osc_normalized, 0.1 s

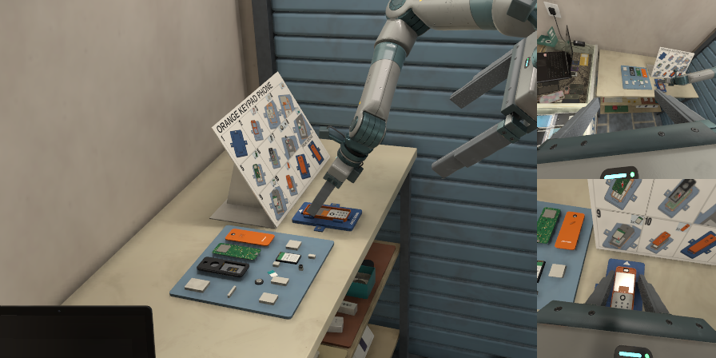R 475 -571 886, 40 -35 -85, -66 -75 0, 55. L 515 110 1360, 38 -64 -66, -61 -71 34, 128. Base. Camera 996 878 1757, -24 -86 -46, -95 30 -8

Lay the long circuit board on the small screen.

[0.000, 0.000, 0.000, 0.000, 0.000, 0.000, 0.15, 0.000, 0.000, 0.000, 0.000, 0.000, 0.000, -1.00, 0.000, 0.000, 0.000]
